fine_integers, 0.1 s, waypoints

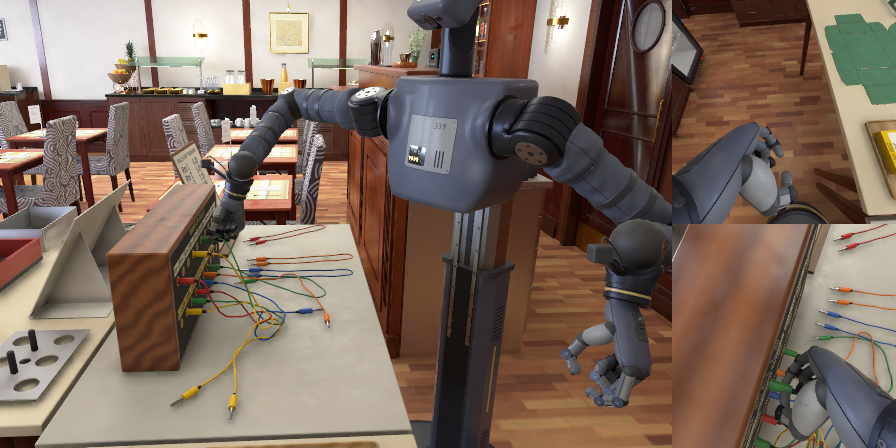R 417 -458 177, 70 21 -68, -48 -57 -67, 1, tips 15 35 106, 18 57 108, 7 45 62, -10 43 56, -22 42 50. L 300 447 188, 26 -50 -82, -31 -85 42, 11, tips 18 -29 107, 18 -66 107, 6 -43 74, -10 -41 66, -21 -39 60. Camera 979 689 635, -62 -72 -31, -76 65 1
41706,-45823,17671,-22501,10369,-8131,108,1537,3506,10557,1848,5713,10750,666,4516,6236,-989,4299,5601,-2170,4177,5048,30009,44743,18808,25871,-3255,4658,1093,1751,-2858,10654,1753,-6580,10738,641,-4323,7422,-967,-4057,6561,-2142,-3884,5956

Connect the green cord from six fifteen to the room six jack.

42426,-46386,17810,-22465,10401,-8268,0,1997,5238,9587,2210,4006,9698,670,4437,6287,-1001,4323,5595,-2095,4097,5113,30127,44544,18888,25893,-3266,4641,1037,1663,-2955,10583,1763,-6489,10727,640,-4330,7440,-970,-4062,6567,-2122,-3880,5960
